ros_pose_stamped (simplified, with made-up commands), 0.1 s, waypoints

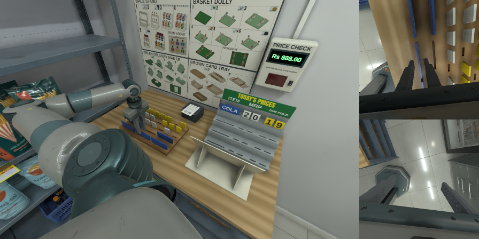R 457 -391 351, 0 0 -100, 0 -100 0, 128. L 220 664 79, 0 0 -100, 91 41 0, 27. Base. Head 57 41. Camera 98 72 640, 41 64 -65, 84 -54 0
right_pose: {position: {x: 0.4572, y: -0.3906, z: 0.3508}, orientation: {x: -1.000, y: 0.000, z: 0.001, w: 0.000}}
right_gripper: {position: 0.1280}
left_pose: {position: {x: 0.2201, y: 0.6640, z: 0.0786}, orientation: {x: 0.542, y: 0.840, z: -0.002, w: 0.001}}
left_gripper: {position: 0.0269}
base: {forward: 0.0000, left: 0.0000, turn_left: 0.000}
head: {pan: 1.000, tilt: 0.708}

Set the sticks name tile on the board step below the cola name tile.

right_pose: {position: {x: 0.4570, y: -0.3908, z: 0.3508}, orientation: {x: -1.000, y: 0.000, z: 0.001, w: 0.001}}
left_pose: {position: {x: 0.2203, y: 0.6633, z: 0.0605}, orientation: {x: 0.542, y: 0.840, z: 0.002, w: 0.001}}
base: {forward: 0.0004, left: -0.0004, turn_left: -0.001}
head: {pan: 0.996, tilt: 0.708}
